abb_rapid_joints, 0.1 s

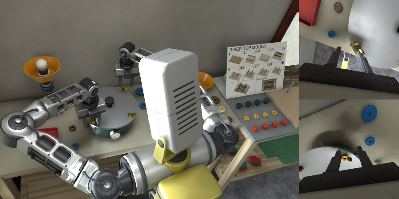R joints 97 6 -90 46 -85 96 -127, 578 -68 920, -1 -1 -100, -23 -97 1, 45. L joints 118 42 -111 112 108 -81 66, 402 163 919, 0 1 -100, 3 -100 -1, 45. Torso joints 311. Base. Camera -272 316 1769, 60 -38 -71, -44 -89 11
T_ROB_R: MoveAbsJ [97.1,6.1,-90.5,45.6,-85.3,95.7,-127.0], vmax, fine, tool0;
T_ROB_R: g_MoveTo 45.3;
T_ROB_L: MoveAbsJ [117.7,42.4,-111.4,111.6,108.0,-81.4,65.7], vmax, fine, tool0;
T_ROB_L: g_MoveTo 45.3;
Set_torso [310.5];
Set_base [0.0,0.0,0.0];

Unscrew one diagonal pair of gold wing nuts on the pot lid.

T_ROB_R: MoveAbsJ [97.4,10.0,-90.0,57.5,-84.8,95.2,-118.9], vmax, fine, tool0;
T_ROB_R: g_MoveTo 46.0;
T_ROB_L: MoveAbsJ [116.8,39.1,-112.0,104.4,108.9,-81.0,61.5], vmax, fine, tool0;
T_ROB_L: g_MoveTo 46.0;
